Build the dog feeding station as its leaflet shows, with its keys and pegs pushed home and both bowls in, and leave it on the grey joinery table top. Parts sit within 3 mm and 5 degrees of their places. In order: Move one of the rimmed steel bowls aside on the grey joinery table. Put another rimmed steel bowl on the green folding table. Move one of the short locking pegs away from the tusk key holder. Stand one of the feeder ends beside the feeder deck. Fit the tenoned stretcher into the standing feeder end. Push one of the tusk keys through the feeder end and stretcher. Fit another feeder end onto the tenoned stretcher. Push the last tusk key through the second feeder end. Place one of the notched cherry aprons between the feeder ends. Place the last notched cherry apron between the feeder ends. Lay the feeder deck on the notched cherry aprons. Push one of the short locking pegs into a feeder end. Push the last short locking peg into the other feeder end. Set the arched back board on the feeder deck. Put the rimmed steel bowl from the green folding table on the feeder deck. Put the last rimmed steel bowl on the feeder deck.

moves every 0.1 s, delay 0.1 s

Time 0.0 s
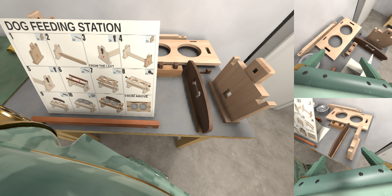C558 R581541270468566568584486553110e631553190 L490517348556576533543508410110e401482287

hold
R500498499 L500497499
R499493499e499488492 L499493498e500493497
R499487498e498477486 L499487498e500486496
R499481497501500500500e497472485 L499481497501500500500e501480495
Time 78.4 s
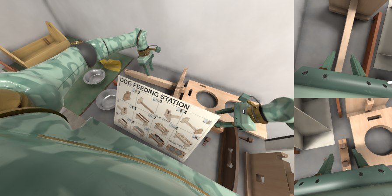C558 R590619294455587522544500590059e630567212 L510620377528595484454498411048e444559335

hold
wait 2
R495507502501502500500
R491514504501503500500
R489518505501502501500
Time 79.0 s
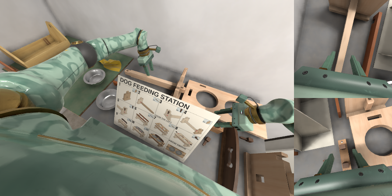C558 R589622295456587523545500589059e630568212 L510620377528595484454498411048e444559335

R489519505501502501500
R490518504
R492514504
R494510502
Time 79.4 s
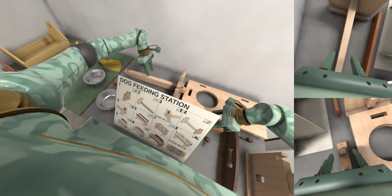C558 R585630297455586525547499588059e628573214 L510620377528595484454498411048e444559335

R496506501
hold
hold
R500499500500500500460
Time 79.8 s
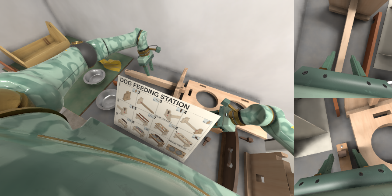C558 R583632298455586525547499588059e626575215 L510620377528595484454498411048e444559335

R500500500500500500460
R500500500500500500460
R500499499500500500477
hold
hold
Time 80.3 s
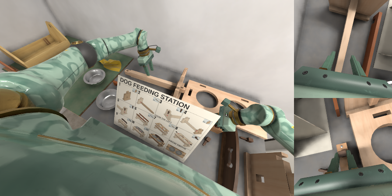C558 R583632298455586525547499588023e626575215 L510620377528595484454498411048e444559335

R499500500
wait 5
R500499500
hold
hold
R500496500
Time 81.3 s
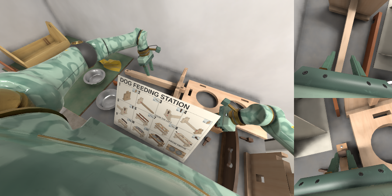C558 R583632298455586525547499588023e626575215 L510620377528595484454498411048e444559335

R500491500
R500486500
R500482499
R499479499
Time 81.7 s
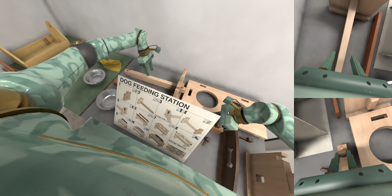C558 R583627298455586525547499588023e627573215 L510620377528595484454498411048e444559335

R499476500
R500480500
R500486499
R499492499
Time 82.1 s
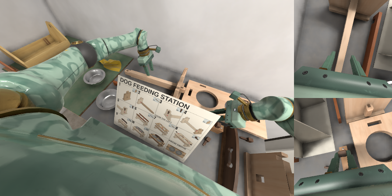C558 R583618298455586525547499588023e629569215 L510620377528595484454498411048e444559335

R500495500
hold
hold
hold
R494497512500500499500
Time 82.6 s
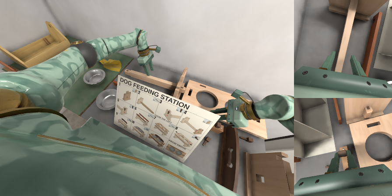C558 R583617298455586525547499588023e629569216 L510620377528595484454498411048e444559335

R489494526
R485492536499499499500
R484491540
R483490541500500499500
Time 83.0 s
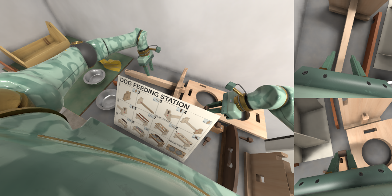C558 R579615308456587524547500588023e627570227 L510620377528595484454498411048e444559335

R483490542
R483490542500500498500
R482490543
R483491542
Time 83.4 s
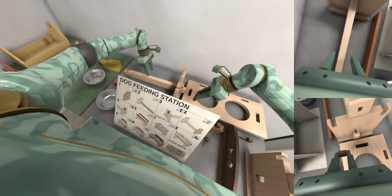C558 R572611327457587523546500589023e618568246 L510620377528595484454498411048e444559335

R484491541500500499500
R485494536
R487499530
R492505518
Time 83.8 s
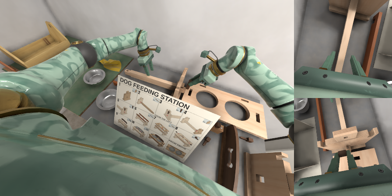C558 R565608345458588521546500589023e606563263 L510620377528595484454498411048e444559335

R498509506501500499500
R501508500
R500504500
R500501500
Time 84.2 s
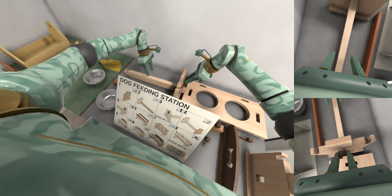C558 R563610350459588522546499589023e601563267 L510620377528595484454498411048e444559335

hold
hold
hold
R498502500
R497505500500500501500
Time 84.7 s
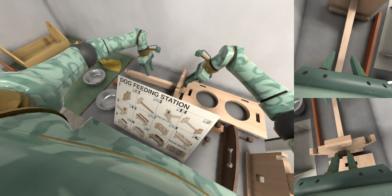C558 R563611350459588522546499589023e601564267 L510620377528595484454498411048e444559335

R497507500
R497508501
R498509500
R499510499
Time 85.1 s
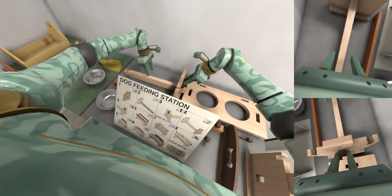C558 R562614350458588522546500589023e600565267 L510620377528595484454498411048e444559335

R500511499
R501513499
R501519499e494511499
R501523499
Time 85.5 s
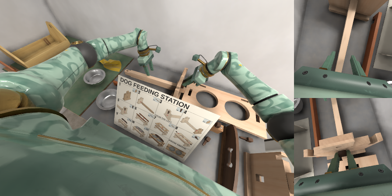C558 R562617351458588523546499589023e599567267 L510620377528595484454499411048e444559335

R501519499
R501518498499501499500
R501514499
R501511499
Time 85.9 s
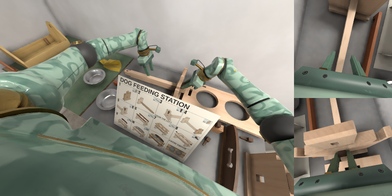C558 R562624350457587523546500589023e597571267 L510620377528595484454499411048e444559335

R501507499
hold
hold
hold
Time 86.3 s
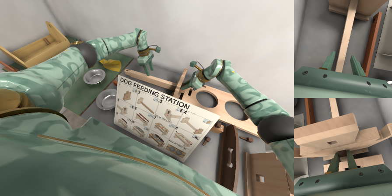C558 R562626350457588522546500589023e596571267 L510620377528595484454499411048e444559335

R501502499
R500500499499500499523
hold
R501499499500500500500
hold
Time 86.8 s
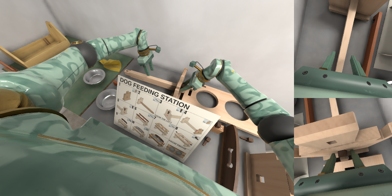C558 R562626350458588522546500589046e596571267 L510620377528595484454498411048e444559335

hold
hold
R503493498 L500484499
R506486496 L500466499
R510479494 L500454499
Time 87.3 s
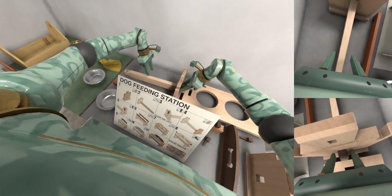C558 R563624349458588522546500589046e599570266 L510615377528595484454499411048e443555335

R512473494 L500449499
R511466494 L500447500
R509459495 L500446500
R504458497 L500447499
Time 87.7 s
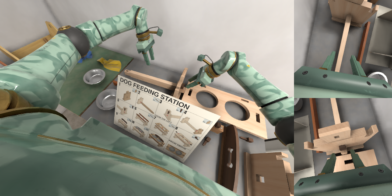C558 R567613347458588522546500589046e604565264 L510595377528595484454499411048e441546337

R501460499 L500446499e504475501
R500469499 L500450499
R499478500 L501455500
R499487500 L501464500
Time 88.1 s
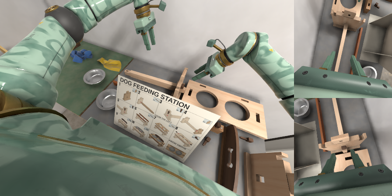C558 R568595347458588522546500589046e608556265 L510570377528595484454499411048e443532337

R500493499 L500474499
R500497499 L499485499
L500492500
L500497500
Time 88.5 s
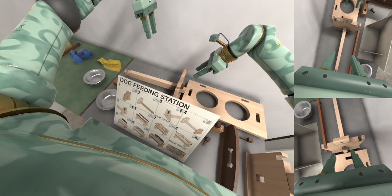C558 R568593347458588522546500589046e608555265 L510560377528595484454498411048e445527337

hold
hold
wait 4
B499498501
B497493502
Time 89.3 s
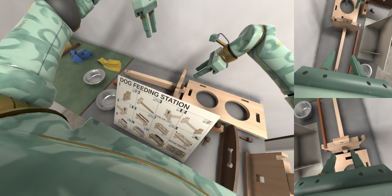C558 R568593347458588522546500589046e608555265 L510560377528595484453498411048e445527337

B494487504
B492480506
B489472508
B486466510
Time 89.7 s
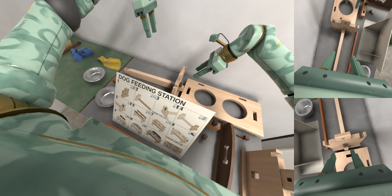C558 R568593347458588522546500589046e607555265 L511560377528594483453498411048e445527338

B484462512
B482457514
B481454514
B481452515
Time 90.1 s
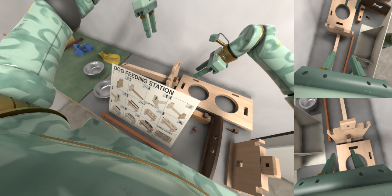C558 R568593347458588522546500589046e607555266 L510560377528595484453498411048e444527339

B480450515
B480450515
B479450515
B480452515
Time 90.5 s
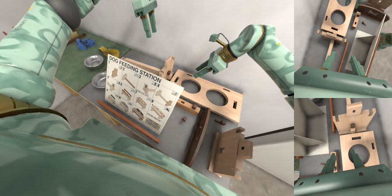C558 R568593347458588522546500589046e606555266 L510560377528595484453498411048e444527339

B482457513
B484461512
B486465511
L499500500 B488470509
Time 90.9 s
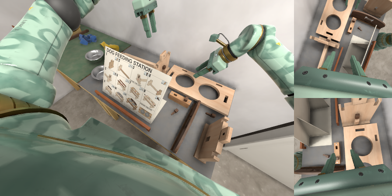C558 R568593347458588522546500589046e607555266 L510560377528595484453499411048e444527339

B490476507
B493483505
B496491503
B498496502
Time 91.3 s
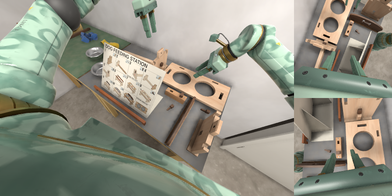C558 R568593347458588522546500589046e607555266 L510560377528595484453499411048e444527338

B497495502
B493490503
B489483505
L501497496500500500500 B486476507
